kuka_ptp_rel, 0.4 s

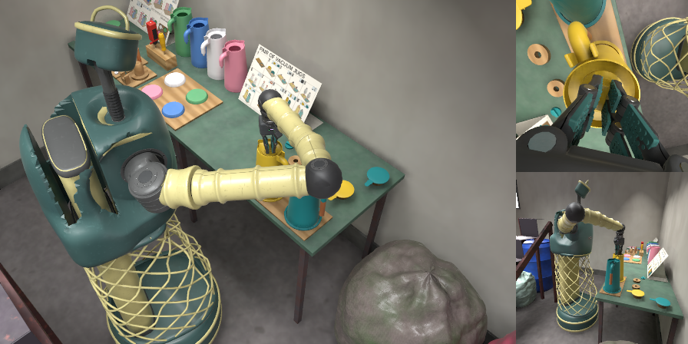R joints 107 38 74 125 -82 -78 -165, 573 -50 271, 0 0 -100, -94 35 0, 11. Torso joints 698. Base. Camera -87 -1253 1665, 30 59 -75, 89 -46 -1

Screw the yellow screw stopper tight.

PTP_REL {A1 0.13, A2 -0.37, A3 -0.87, A4 -0.17, A5 -0.25, A6 0.73, A7 6.04}
GRIP(0.0)
